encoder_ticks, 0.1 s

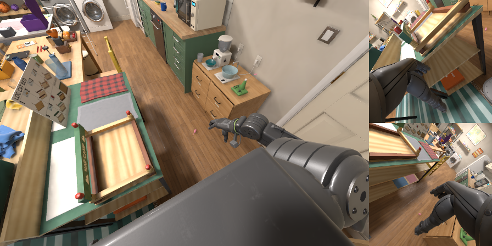R joints -48 46 23 139 41 -52 9, 313 -311 1055, 4 0 -100, 97 24 4, 81, tips 12 -10 103, 17 86 105, 3 89 105, -10 90 102, -23 88 86. L joints -64 54 -13 118 -49 -30 97, 140 324 881, 0 0 -100, -100 0 0, 81, tips 13 10 103, 18 -89 104, 3 -90 105, -11 -90 102, -24 -88 86. Torso joints 937. Base. Camera 113 -25 1596, 50 -27 -82, -47 -88 0
1503,2570,2306,3626,2514,1452,2150,81,12,-10,103,17,86,105,3,89,105,-10,90,102,-23,88,86,1315,2668,1900,3387,1489,1707,3156,81,13,10,103,18,-89,104,3,-90,105,-11,-90,102,-24,-88,86,937,0,0,2048

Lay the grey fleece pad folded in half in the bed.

1506,2573,2304,3624,2514,1451,2151,81,12,-10,103,17,89,105,3,90,105,-10,90,102,-23,88,86,1315,2668,1900,3387,1490,1707,3155,81,13,10,103,18,-89,104,3,-89,105,-11,-90,102,-24,-88,86,937,1,-18,2084
